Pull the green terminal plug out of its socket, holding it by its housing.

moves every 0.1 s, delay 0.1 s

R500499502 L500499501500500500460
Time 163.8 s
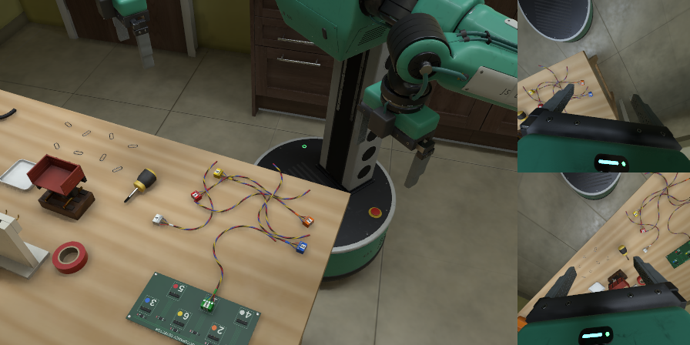C547 R438617439500600500555500417110e418576529 L553633378500600500555500417110e641608381

L494501498499499500460
L483503493499497501460
L471506486498494502460
L461508481497492502500
L456510478497492503500
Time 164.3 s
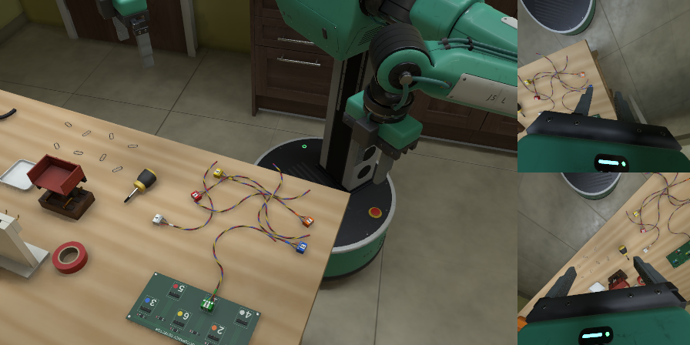C547 R438617439500600500555500417110e418576529 L543636373499600498561499421040e636605377

R501499501 L455510477497491503500e466471483
L457511477496491503500e465465485
L457510477496491503500
L456512477496491503500
L456513478496491503500e456470490
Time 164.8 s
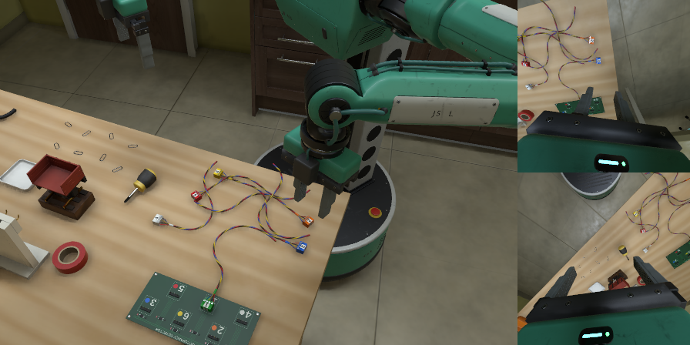C547 R439617439500600500556500417110e418576529 L516643359495599491574497433040e612585366

L457514478496491504500e454467494
L457515478496491504500e452471496
L457517478496491503500e448475498
L458519478497491503500e445477501
L460520478496491504500e446485502
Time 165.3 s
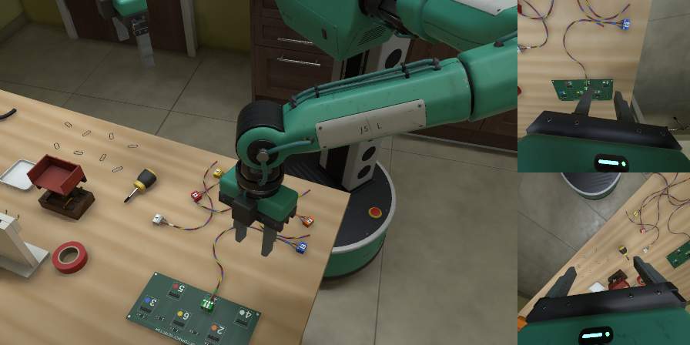C547 R438617439500600500555500417110e419576529 L493653346493598484585498447040e585570365

L462524479496491504500
L467527483497492503500
L473529486497493503500
L481527491497494503500
L490522496498495502500
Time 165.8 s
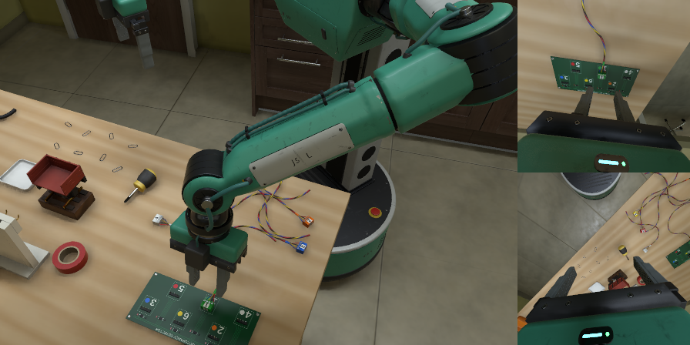C547 R438617439500600500556500417110e419576529 L476668337491597478592499460040e564573365

L497513499
L500504501499499501500
hold
hold
L500499501
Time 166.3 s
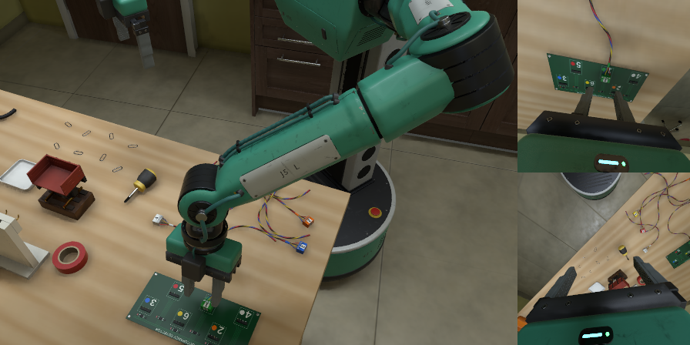C547 R439617439500600500555500417110e419576529 L475672336490597476593500462040e562574365

hold
hold
L501498503
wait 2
L500500501
L501509503500501500500
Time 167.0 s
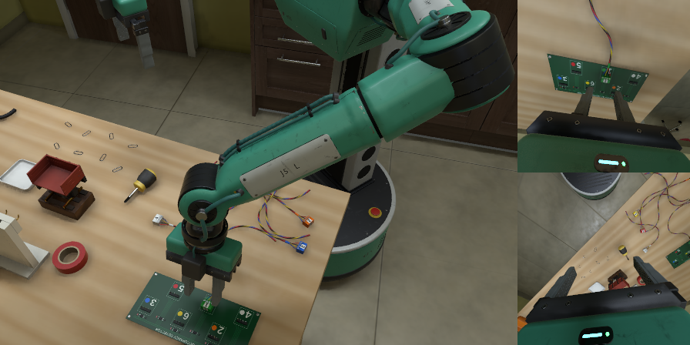C547 R439617439500600500556500417110e419576529 L475672336490597476593500462040e562574365

L502519505
L503521504e488507500
L501518502499501500500e484501503
L500512502e485498504
L500507502500500500500e489499503
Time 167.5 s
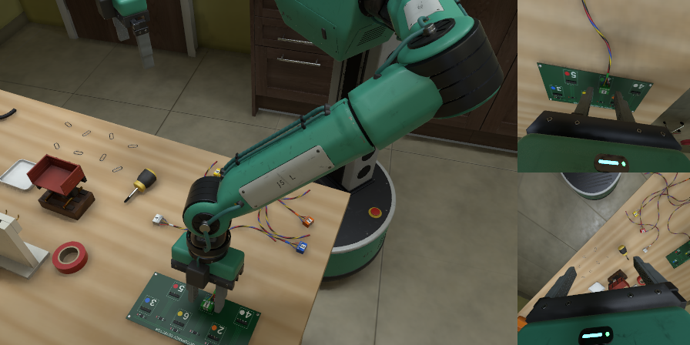C547 R439617439500600500556500417110e419576529 L476682337490597476592500461040e557575365

L501502501
hold
L501499501
L500499501500500500460
hold
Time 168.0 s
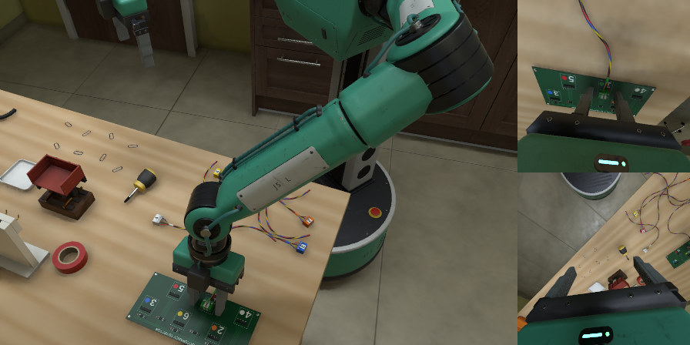C547 R439617439500600500556500417110e419576529 L476683337490597476592500461040e556575366

hold
L500498502
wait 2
L500497502
L500495502
L500492502
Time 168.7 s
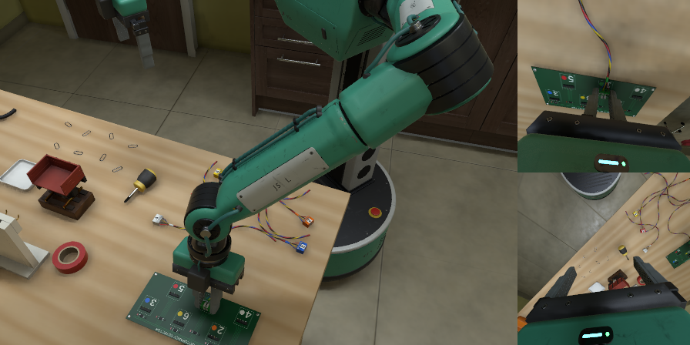C547 R438617439500600500555500417110e418576529 L476683337490597476592500461020e556575366

L500489502
L500486502
L500484502
L500486502
L501491501
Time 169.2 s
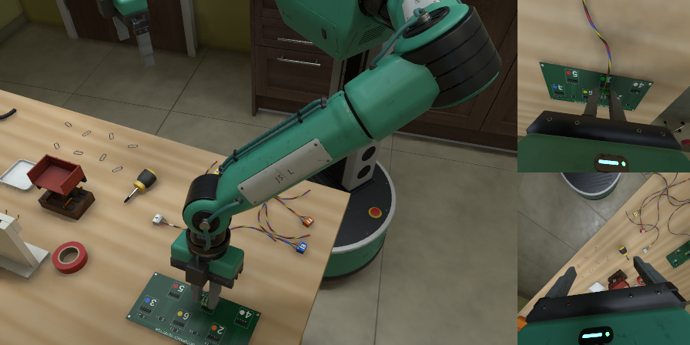C547 R439617439500600500555500417110e418576529 L476678338490597476592500461020e558572366

L501493501
hold
hold
L500498501
R500499502 L500498501
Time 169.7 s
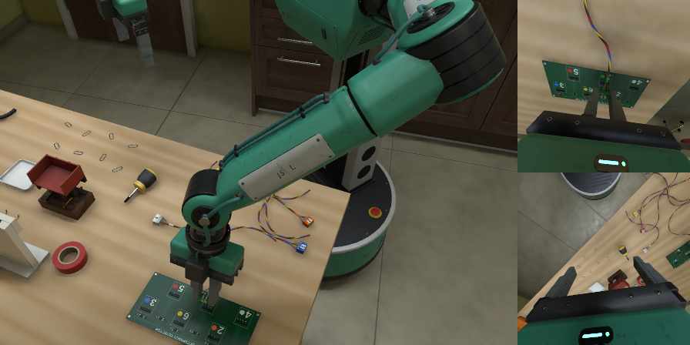C547 R439617439500600500556500417110e419576529 L476676337490597476592500461020e558572366

L505499506500497500500
L514500515500492500500
L521502521500488500500
L524507524500486500500
L520513520500487499500
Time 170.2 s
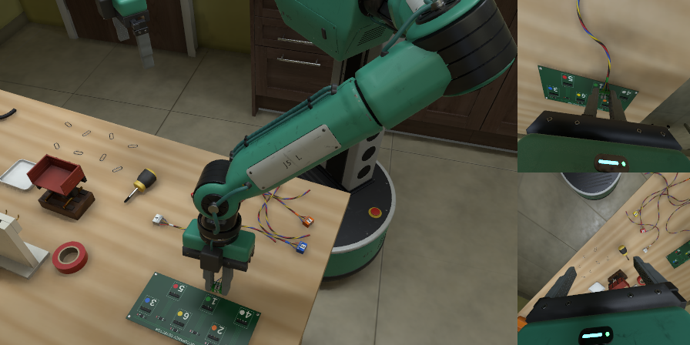C547 R439617439500600500556500417110e418576529 L484678345494597475597500477020e561568367

L512517512500489499500
L505515506500492500500
L502510502
L501504501
hold
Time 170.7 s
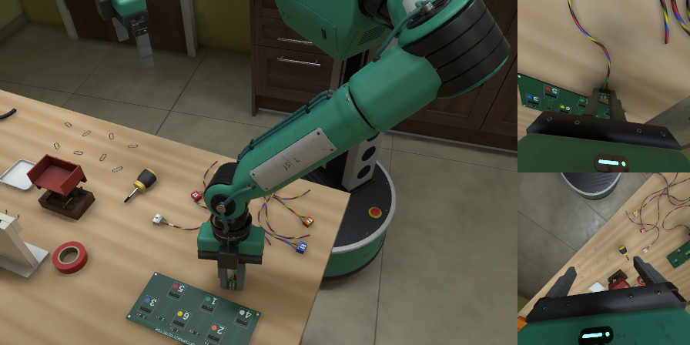C547 R438617439500600500556500417110e419576529 L487685348497597475599500488020e559570367

hold
hold
L500499502500500500527
hold
hold
hold
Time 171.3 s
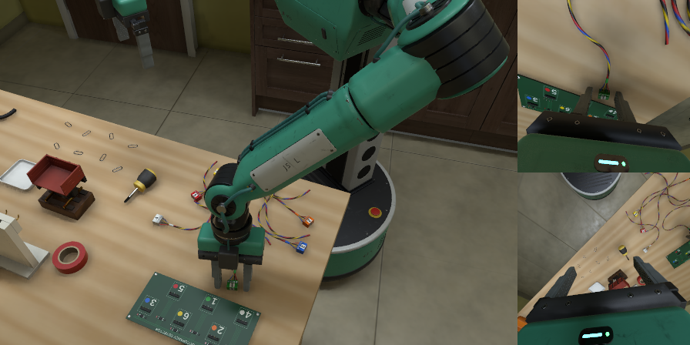C547 R438617439500600500555500417110e418576529 L487685348497597475599500488047e558570367

L501497501
L501491501
L500483501
L500470501
L500458501
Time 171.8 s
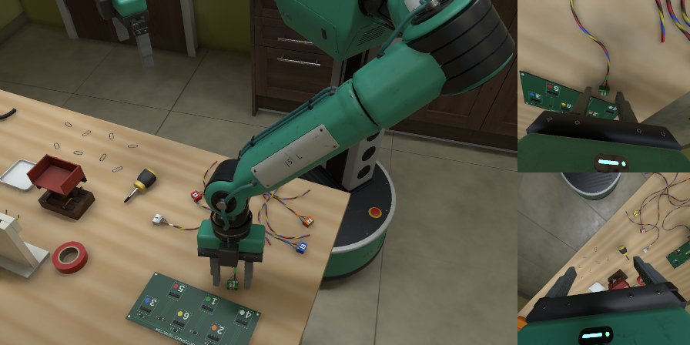C547 R438617439500600500555500417110e418576529 L487680348497597475599500488047e562566367

L501451501
L501451502
L500460502
L500473501
L500486500
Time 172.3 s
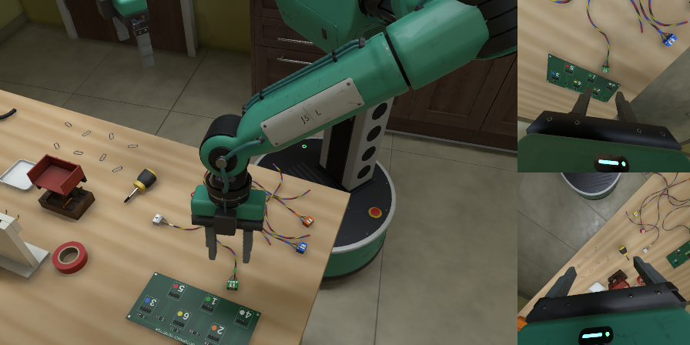C547 R439617439500600500555500417110e418576529 L487657348497597474599500488047e570557370

L500495501
hold
hold
hold
hold
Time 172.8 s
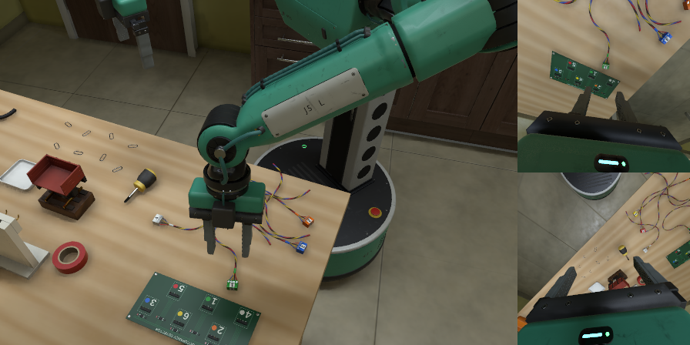C547 R439617439500600500556500417110e419576529 L487655348497597475599500488047e570557370

hold
hold
hold
hold
hold
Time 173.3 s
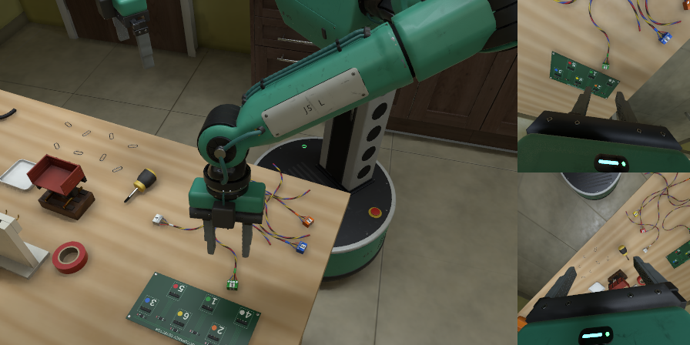C547 R438617439500600500556500417110e419576529 L487655348497597475599500488047e570557370

done
